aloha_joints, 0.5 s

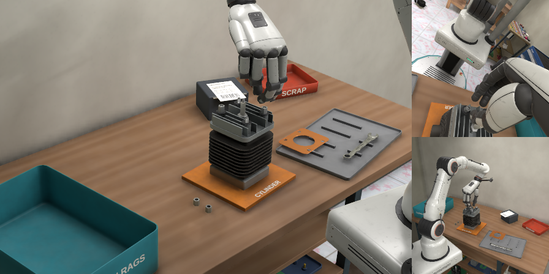R joints -16 24 86 -37 133 149, 483 148 240, 0 1 -100, -100 6 0, 17, tips 21 47 177, 34 85 178, 9 85 178, -14 57 94, -30 55 85. Torso joints 508. Base. Camera -661 964 904, 75 -44 -49, -49 -87 2
[-0.277, 0.416, 1.503, -0.637, 2.317, 2.609, 0.12, 0.021, 0.047, 0.177, 0.034, 0.085, 0.178, 0.009, 0.085, 0.178, -0.014, 0.057, 0.094, -0.030, 0.055, 0.085, 0.508, 0.000, 0.000, 0.000]

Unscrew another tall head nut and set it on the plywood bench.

[-0.227, 0.407, 1.555, -0.500, 2.198, 2.780, 0.12, 0.021, 0.047, 0.177, 0.034, 0.085, 0.178, 0.009, 0.086, 0.179, -0.014, 0.057, 0.093, -0.030, 0.055, 0.084, 0.508, 0.000, 0.000, 0.000]
